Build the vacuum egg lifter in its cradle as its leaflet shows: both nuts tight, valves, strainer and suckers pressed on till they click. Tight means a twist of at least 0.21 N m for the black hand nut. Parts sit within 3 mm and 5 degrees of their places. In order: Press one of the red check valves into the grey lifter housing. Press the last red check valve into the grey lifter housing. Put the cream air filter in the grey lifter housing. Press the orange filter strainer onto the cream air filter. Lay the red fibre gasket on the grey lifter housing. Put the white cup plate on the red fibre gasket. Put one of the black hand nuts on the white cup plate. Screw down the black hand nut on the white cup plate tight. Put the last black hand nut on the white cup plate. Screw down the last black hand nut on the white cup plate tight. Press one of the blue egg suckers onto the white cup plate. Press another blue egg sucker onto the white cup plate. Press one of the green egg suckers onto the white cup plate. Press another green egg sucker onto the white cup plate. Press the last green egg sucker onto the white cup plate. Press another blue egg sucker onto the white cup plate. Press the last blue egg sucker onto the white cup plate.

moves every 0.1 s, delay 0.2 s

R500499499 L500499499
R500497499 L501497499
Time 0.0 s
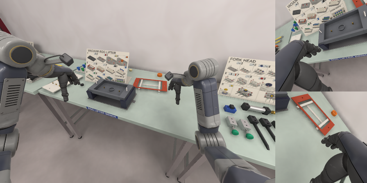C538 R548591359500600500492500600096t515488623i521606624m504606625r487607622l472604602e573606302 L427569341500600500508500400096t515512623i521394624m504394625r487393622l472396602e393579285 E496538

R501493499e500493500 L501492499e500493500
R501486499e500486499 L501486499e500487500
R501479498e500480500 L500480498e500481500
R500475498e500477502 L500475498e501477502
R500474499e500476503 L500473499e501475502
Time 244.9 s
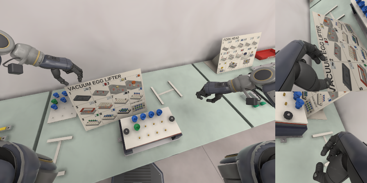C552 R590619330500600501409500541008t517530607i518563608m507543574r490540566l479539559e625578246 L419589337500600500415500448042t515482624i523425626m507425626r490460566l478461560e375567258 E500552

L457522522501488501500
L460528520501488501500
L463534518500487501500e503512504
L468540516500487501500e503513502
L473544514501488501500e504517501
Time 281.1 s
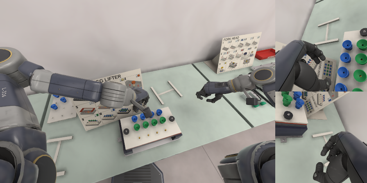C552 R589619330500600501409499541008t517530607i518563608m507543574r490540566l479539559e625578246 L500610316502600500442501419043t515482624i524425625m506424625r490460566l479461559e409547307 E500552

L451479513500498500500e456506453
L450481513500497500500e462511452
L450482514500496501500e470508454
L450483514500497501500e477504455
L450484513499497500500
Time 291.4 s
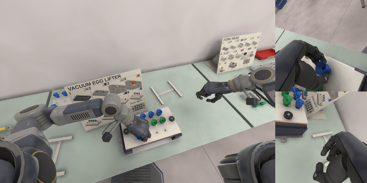C552 R590619330500600501409499541008t517530607i518563608m507543574r490540566l479539559e625578246 L502634285501600497405502532020t514471624i524435625m506436624r489457556l478458551e402595289 E500552

hold
L499501500
L499499500
L500499499
hold
L499499499
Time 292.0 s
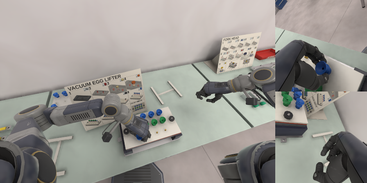C552 R590619330500600501409499541008t517530607i518563608m507543574r490540566l479539559e625578246 L502634285501600497405502532020t514471624i524435625m505436624r489457556l478458551e402595290 E500552

hold
Lt502487497i499508498m500505499
Lt500495499i500503499m500502499
Lt500501500i500499500m500499500
Lt500502500i500498500m500498500
Lt500503500i500497500m500497500
Lt500504500i500496500m500496500
Lt500507500i500494500m500494500r500502504l501502503
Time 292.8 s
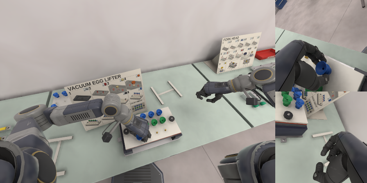C552 R590619330500600501409499541008t517530607i518563608m507543574r490540566l479539559e625578246 L502634285501600497405502532025t514473624i524433625m505434625r489457556l478458551e402595290 E500552

Lt501506500m500495500r500501503l500501503
Lm501496500r500502507l501502505
Lr500500504
L499498499r500500502l500500502
L495488500r500500502l500500502
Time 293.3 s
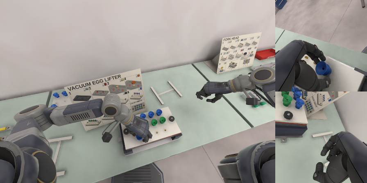C552 R590619330500600501409499541008t517530607i518563608m507543574r490540566l479539559e625578246 L502634285501600497405502532039t515480624i524427625m506427625r490459561l478460556e402595290 E500552

L487478502500499500500t500502500i499498500m500498500
L470479505500495500500r500500502l501501503e474486482
L454485508500491500500t500501500r500500502l501500501e461487461
L445488509500487501500l501500501e458489446
L445489509500485501500r500501501e464490440
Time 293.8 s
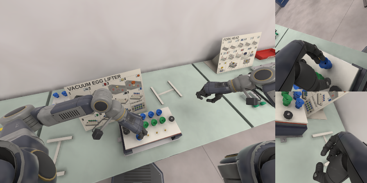C552 R589619330500600501409499541008t517530607i518563608m507543574r490540566l479539559e624578246 L490625288501600497403502525042t515482624i523425625m506424625r490459565l479461559e391590281 E500552

L446490510500484501500e472491437
L446490512500483501500e480491437
L446491512500483501500e488492441
L446492513500483501500e494492448
L446492514500483501500e498493454
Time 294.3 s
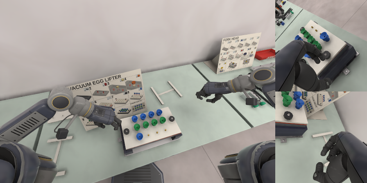C552 R590619330500600501409499541008t517530607i518563608m507543574r490540566l479539559e625578246 L463621293502600498400502498042t515482624i523425625m506424625r490460566l479461560e379586253 E500552

L446493514500484501500e501495462
L445495514500484501500e502494469
L446496514500483501500e503494475
L447496515500483501500e502495480
L447498516500483501500e501495488
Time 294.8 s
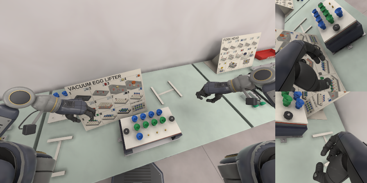C552 R590619330500600501409500541008t517530607i518563608m507543574r490540566l479539559e625578247 L431617302501600499407501464042t515482624i523425625m506424625r490460566l479461560e379582226 E500552

L447500517500484501500e500496493
L447501517501484501500e500497497
L448503518501483501500e499497500
L449505519500483501500e498498505
L449508520500483501500e497498509
